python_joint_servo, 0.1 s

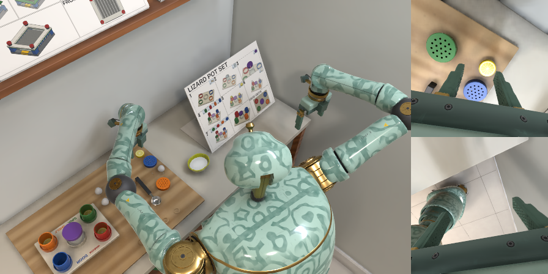R joints 40 130 -26 124 152 -94 39, 305 -458 185, -1 0 -100, 0 -100 0, 110. L joints 97 10 -77 52 114 -117 105, 651 110 59, 7 4 -100, 43 -90 -1, 52. Torso joints 259. Base. Camera -231 405 1199, 52 -37 -77, -58 -81 0
right.servo_j([0.692, 2.265, -0.459, 2.157, 2.653, -1.642, 0.685])
right.gripper.move(0.110)
left.servo_j([1.685, 0.176, -1.347, 0.913, 1.982, -2.041, 1.835])
left.gripper.move(0.052)
torso.move(0.259)
base.move(0.000, 0.000, 0.000)

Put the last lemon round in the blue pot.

right.servo_j([0.693, 2.265, -0.459, 2.157, 2.654, -1.642, 0.685])
left.servo_j([1.687, 0.113, -1.341, 0.825, 1.947, -2.012, 1.795])
